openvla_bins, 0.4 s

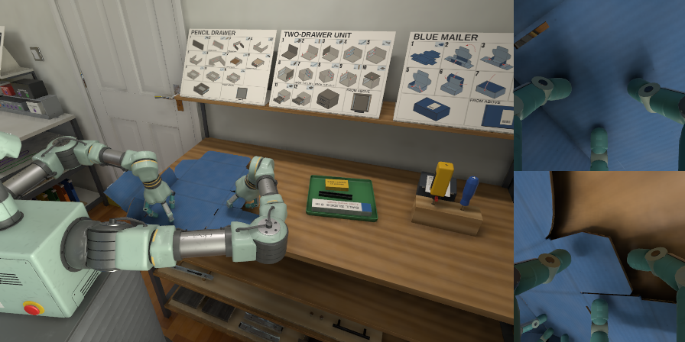R -68 111 1143, -35 49 80, 12 87 -48, 60, tips 0 -38 147, 33 19 146, -32 19 146. L -339 157 1128, 10 76 64, 38 -63 68, 59, tips 0 38 146, 33 -19 146, -32 -19 146. Base. Camera 738, -4 -84 -53

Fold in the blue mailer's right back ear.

120 123 129 127 129 127 107 128 128 128 128 128 128 128 128 128 129 131 130 106 124 136 107 128 128 128 129 128 129 128 128 128 128 128 128
